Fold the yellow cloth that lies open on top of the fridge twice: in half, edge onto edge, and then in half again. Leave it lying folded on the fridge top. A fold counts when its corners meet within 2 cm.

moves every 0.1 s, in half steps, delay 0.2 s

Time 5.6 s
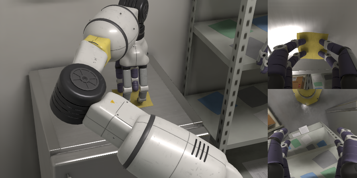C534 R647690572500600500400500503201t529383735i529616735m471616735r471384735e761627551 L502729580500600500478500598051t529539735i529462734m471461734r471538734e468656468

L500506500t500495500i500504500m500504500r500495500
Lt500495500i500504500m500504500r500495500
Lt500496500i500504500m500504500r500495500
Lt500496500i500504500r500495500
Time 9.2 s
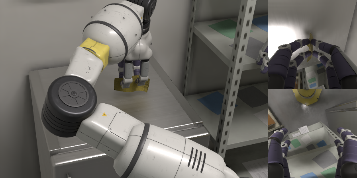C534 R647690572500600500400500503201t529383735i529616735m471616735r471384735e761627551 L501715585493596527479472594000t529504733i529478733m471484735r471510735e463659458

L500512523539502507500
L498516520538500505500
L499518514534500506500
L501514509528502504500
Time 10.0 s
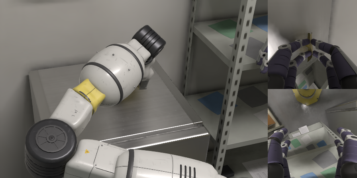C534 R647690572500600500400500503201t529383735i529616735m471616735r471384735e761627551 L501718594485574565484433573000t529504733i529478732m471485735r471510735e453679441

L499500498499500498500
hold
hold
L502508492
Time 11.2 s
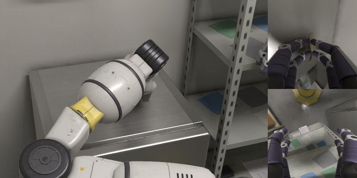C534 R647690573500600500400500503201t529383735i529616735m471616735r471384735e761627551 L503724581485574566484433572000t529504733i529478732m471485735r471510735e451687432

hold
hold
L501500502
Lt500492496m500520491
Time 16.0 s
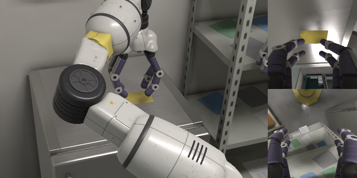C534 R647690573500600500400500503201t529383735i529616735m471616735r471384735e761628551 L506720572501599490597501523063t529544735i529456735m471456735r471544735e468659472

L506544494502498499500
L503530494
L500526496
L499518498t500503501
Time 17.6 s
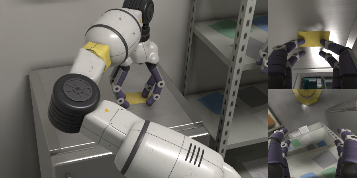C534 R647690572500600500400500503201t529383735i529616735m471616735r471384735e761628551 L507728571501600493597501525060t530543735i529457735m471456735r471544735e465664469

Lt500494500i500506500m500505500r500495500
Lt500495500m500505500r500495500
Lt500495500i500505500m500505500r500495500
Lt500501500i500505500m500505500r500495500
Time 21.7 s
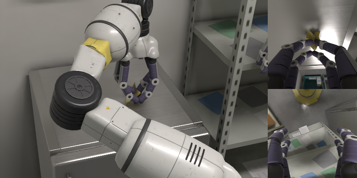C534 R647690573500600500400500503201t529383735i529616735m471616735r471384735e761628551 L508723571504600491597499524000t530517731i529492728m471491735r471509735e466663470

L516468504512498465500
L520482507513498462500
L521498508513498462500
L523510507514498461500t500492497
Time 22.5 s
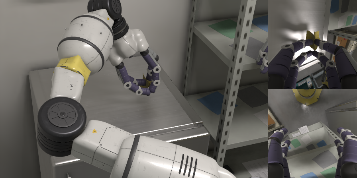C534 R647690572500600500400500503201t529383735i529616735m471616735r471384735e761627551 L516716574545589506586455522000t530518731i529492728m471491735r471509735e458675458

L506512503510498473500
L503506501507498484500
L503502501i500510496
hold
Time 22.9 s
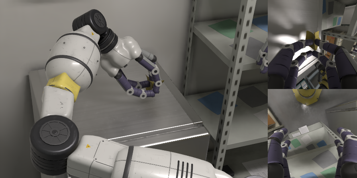C534 R647690572500600500400500503201t529383735i529616735m471616735r471384735e761627551 L520718575564575514573434518000t530518731i529492728m471491735r471509735e454684451

hold
hold
hold
L499502498503500489500
L494504497505500476500
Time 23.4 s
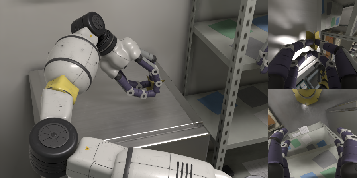C534 R647690572500600500400500503201t529383735i529616735m471616735r471384735e761627551 L520718575565574514572433518000t530518731i529492728m471491735r471509735e453685450

L486510496509500467500
L482514497508500463500e491534468
L478516494507500465500
L474518495507500473500
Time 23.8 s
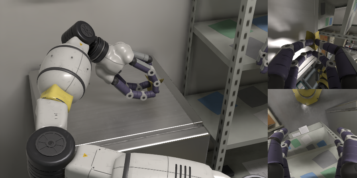C534 R647690573500600500400500503201t529383735i529616735m471616735r471384735e761627551 L519718575576563517561422515000t530518731i529492728m471491735r471509735e452690447

L471520494
L470520492500500500500
L469516490497498511500
L470516492494500522500
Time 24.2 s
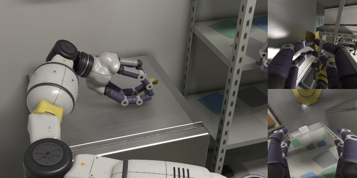C534 R647690572500600500400500503201t529383735i529616735m471616735r471384735e761628551 L514722574585549519548413512000t530518731i529492728m471491735r471509735e451695442

L473514493492500530500
L476512495491500533500
L481508495491500533500
L484508496492500530500
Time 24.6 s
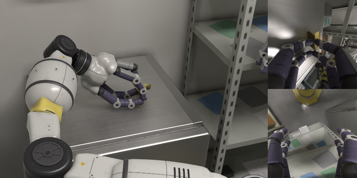C534 R647690573500600500400500503201t529383735i529616735m471616735r471384735e761628551 L508725572577561517560421515000t530518731i529492728m471491735r471509735e451694441

L492504498493500520500
L497502499
L500500500499502503500
hold
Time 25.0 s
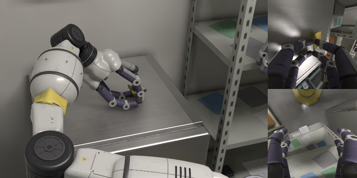C534 R647690573500600500400500503201t529383735i529616735m471616735r471384735e761628551 L505727571566574515571432518000t530518731i529492729m471491735r471509735e452691444

L500500500
hold
Li500509496m500531485r500469485
L500498500t500504500i500495501m500512493r500488493
L500496500t500527503i500467506m500475500r500525500
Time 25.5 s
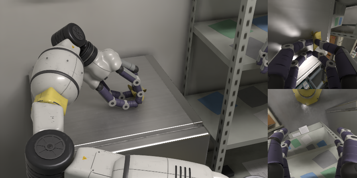C534 R647690573500600500400500503201t529383735i529616735m471616735r471384735e761628551 L505727571565574514572433518001t530518731i529492729m471491735r471509735e452691444

L500494500t500535504i500454506m500455500r500545500
L498494501t500536503i500453504
L495498499t500522500i500457501m500465499r500535499
L486506496i500463500m500468499
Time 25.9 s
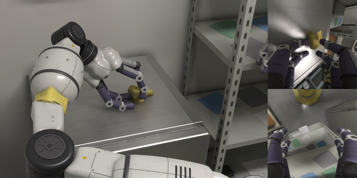C534 R647690572500600500400500503201t529383735i529616735m471616735r471384735e761628551 L505726571565574514572433518043t530541734i529473732m471472735r471528735e452690445

L471510494i500464501m500469500r500509499e499498491
L456510489i500465501m500470500
R498500501 L445506486i500466501m500472500
L444500487497500502500i500468501m500474501
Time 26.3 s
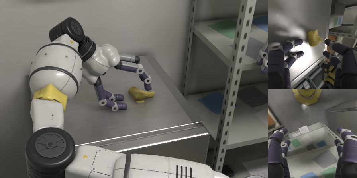C534 R647690572500600500400500503201t529383735i529616735m471616735r471384735e761628551 L502722571565575515573434517091t530563734i529446732m471446732r471562734e452689445

L452488493495498512500i500471501m500477501
L470478501493498523500m500483501
L494472510490500531500i500484500m500490501
L510466517489500537500i500494500m500506501
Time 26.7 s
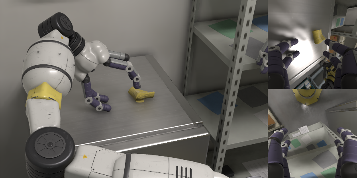C534 R647690572500600500400500503201t529383735i529616735m471616735r471384735e761628551 L492719569560578514576438519113t530563734i529425734m471424733r471562735e452688444

R500500500 L521466520490500538500i500516501m500516501e523436551
L526466520491500540500i500522501m500517500
L526466520491500540500i500520500m500512500
L526468520491500540500i500511500
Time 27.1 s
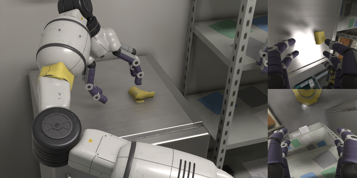C534 R647690572500600500400500503201t529383735i529616735m471616735r471384735e761628551 L493713571540591509588459523116t530563734i529422734m471429735r471562735e455679452

L526470520492500537500
L526472520492500537500
L521476516493500532500e537444543
L517480513495500524500
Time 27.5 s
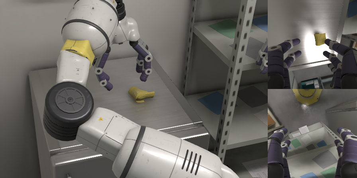C534 R647690572500600500400500503201t529383735i529616735m471616735r471384735e761627551 L496707575514599503596486525101t530563734i529437734m471437734r471562735e462666463

L509490507
R500500500 L502498503499500503500
hold
hold
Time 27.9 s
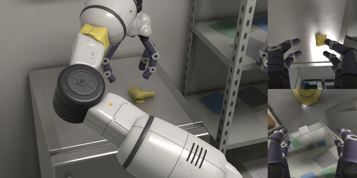C534 R647690573500600500400500503201t529383735i529616735m471616735r471384735e761628551 L499703577500600500597500525100t530563734i529437735m471437734r471562735e468658470

L511506503500498500500
L525514506500494500500
L542522512500490500500
L550526517500486500500
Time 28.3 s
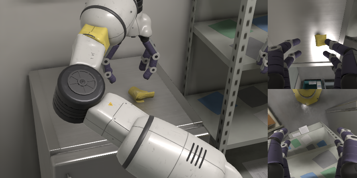C534 R647690572500600500400500503201t529383735i529616735m471616735r471384735e761628551 L500704578500600500596500527100t530563734i529437735m471437734r471562735e468658470

L551532516500486500500
L549538515502488499500e507498517
L537546511502490499500e502502508
L522554506501494497500
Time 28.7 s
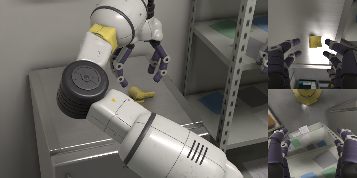C534 R647690573500600500400500503201t529383735i529616735m471616735r471384735e761628551 L510710581499600499593501536100t530563734i529437735m471437734r471562735e470657475

L506564503
L500566500
L499552498
L500534500
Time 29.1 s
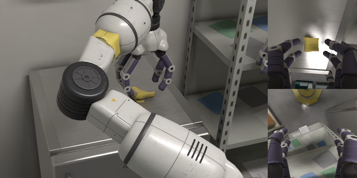C534 R647690573500600500400500503201t529383735i529616735m471616735r471384735e761628551 L514722582499600499592501539100t530563734i529437735m471437734r471562735e470659476

L498518501
hold
L500500500
hold
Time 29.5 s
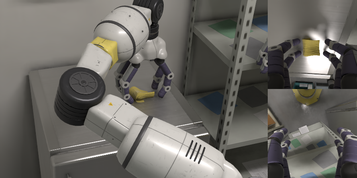C534 R647690573500600500400500503201t529383735i529616735m471616735r471384735e761628551 L514729582500600500592500539100t530563734i529437735m471437734r471562735e468663476

hold
L500502500
hold
L500502500
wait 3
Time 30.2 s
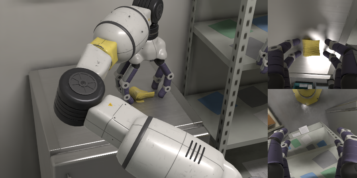C534 R647690573500600500400500503201t529383735i529616735m471616735r471384735e761628551 L514729582500600500592500539100t530563734i529437735m471437734r471562735e467664476

L497500499t500488500i500512500m500512500r500488500
L494500497
L490500494t500488500i500512500m500512500r500488500
L488500495t500489500i500512500m500512500r500488500
L488500495t500489500i500512500m500512500r500488500
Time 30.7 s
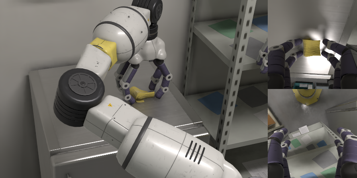C534 R647690573500600500400500503201t529383735i529616735m471616735r471384735e761628551 L513729582500600500592500539080t530553734i529447735m471447735r471553735e467664475

L491500496t500489500i500512500m500512500r500488500
L491500496t500499500i500501500m500501500r500499500
L491500496t500497500i500506499m500505499r500494499
L490502494t500494499i500510498m500510498r500490498
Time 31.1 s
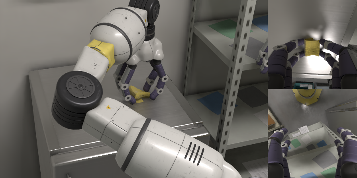C534 R647690573500600500400500503201t529383735i529616735m471616735r471384735e761628551 L511729581500600500592500539053t530539734i529460735m471460735r471539735e466665474

L491504496t500491498i500513497m500513497r500487497
L494502497t500493499m500510498r500490498
Lt500494499i500507499m500507499r500493499
Lt500495499m500505499r500495499
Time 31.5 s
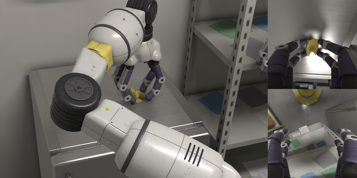C534 R647690573500600500400500503201t529383735i529616735m471616735r471384735e761628551 L509729580500600500592500539040t530534733i529468733m471467733r471532733e465666472

L500500500t500497500m500504500
Li500500501m500501501r500499501
Lt500501501i500498501m500499501r500501501
Li500498501m500498501
Lt500501501i500498501m500498501r500502501
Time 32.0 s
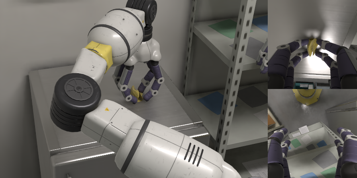C534 R647690573500600500400500503201t529383735i529616735m471616735r471384735e761628551 L509729580500600500592500539028t530528733i529475732m471474732r471525732e465666472

Lm500498501
L501502502t500504501i500495501m500495501r500505501
L503502501t500514501i500485501m500485501r500515501
L505502501t500523501i500475501m500476501r500524501
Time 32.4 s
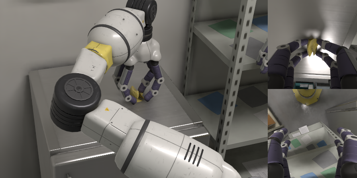C534 R647690573500600500400500503201t529383735i529616735m471616735r471384735e761628551 L509729580500600500592500539031t530529734i529472733m471472734r471528734e465666472

L505502501t500522501i500476501m500477501r500524501
L506504503t500515500i500481500m500481500r500520500
L506504503t500506500i500487500m500487500r500514500
L506502503t500501500i500491500m500491500r500510500
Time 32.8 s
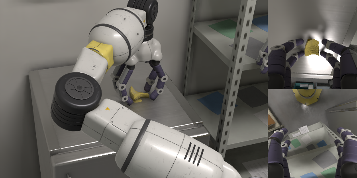C534 R647690573500600500400500503201t529383735i529616735m471616735r471384735e761628551 L510729580500600500592500539079t530553735i529448735m471449735r471551735e466665473

L504498502i500495500r500506500
L503488501i500498500m500501500r500503500
L503476501i500504500m500505500r500497500
L502460499i500506500m500506500r500494500
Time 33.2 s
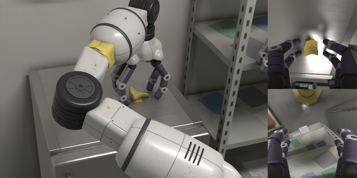C534 R647690573500600500400500503201t529383735i529616735m471616735r471384735e761628551 L511729581500600500592500539091t530556735i529439734m471439735r471561734e466665474

L500450500r500494500
L498448501r500496500e511476503
L500454500e511476503
L500470500i500501500
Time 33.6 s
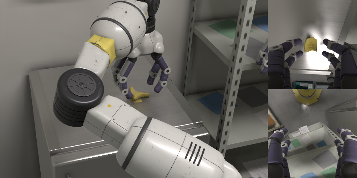C534 R647690573500600500400500503201t529383735i529616735m471616735r471384735e761628551 L511720581500600500592500539086t530555735i529443735m471444735r471557734e467663474

L500488500
hold
hold
L512502493
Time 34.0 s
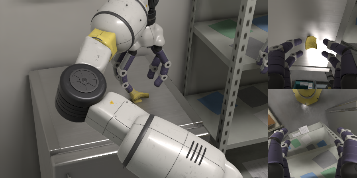C534 R647690573500600500400500503201t529383735i529616735m471616735r471384735e761628551 L511715581500600500592500539086t530555735i529444735m471444735r471556734e469660474

L524506486
L542512473
L551518465
L546524468
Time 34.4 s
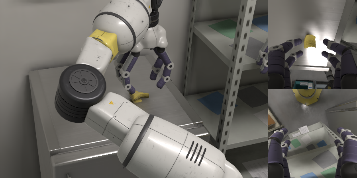C534 R647690573500600500400500503201t529383735i529616735m471616735r471384735e761628551 L514716579500600500592500539086t530555735i529444735m471444735r471556734e468660474

L527526479
L506528487
L491526489e490512487
L481520491e489510481
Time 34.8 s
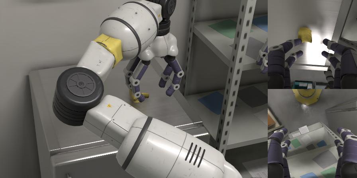C534 R647690573500600500400500503201t529383735i529616735m471616735r471384735e761628551 L522721573499600501592501539086t530555735i529444735m471444735r471556734e467661472

L477516488
L477518488
L480520489
L484518493
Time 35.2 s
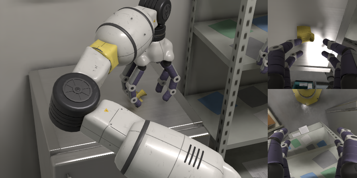C534 R647690573500600500400500503201t529383735i529616735m471616735r471384735e761628551 L518725571500600500592500539086t530555735i529444735m471444735r471556734e465663469

L491512496
L496506498
L500502500
hold
